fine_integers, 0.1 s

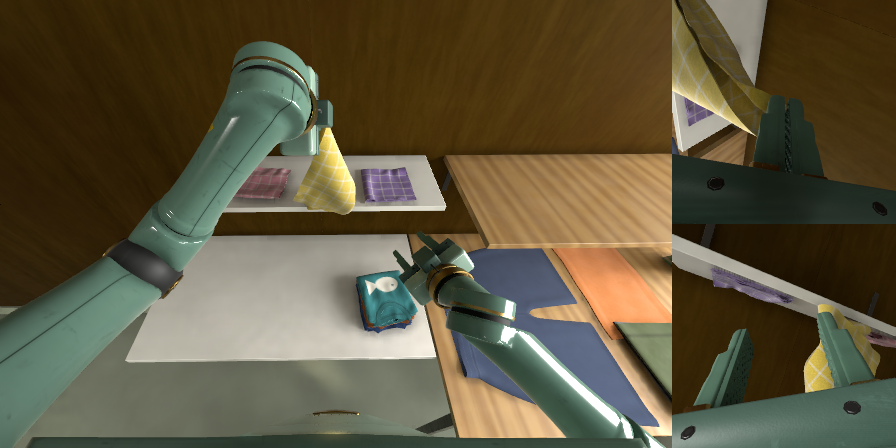R 425 -153 1220, 88 19 -43, -41 77 -50, 51. L 539 39 1428, 82 -13 -56, 56 0 83, 2. Base. Head 0 48. Camera 92 0 1659, 67 0 -74, 0 -100 0
42480,-15260,121974,-7841,18664,-2346,5097,53901,3948,142792,16592,15411,7395,180,0,0,0,16,8362

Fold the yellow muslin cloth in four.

42408,-15274,121995,-7839,18657,-2340,5097,53822,3943,142816,16591,15413,7399,25,-4983,-1,0,14,8363
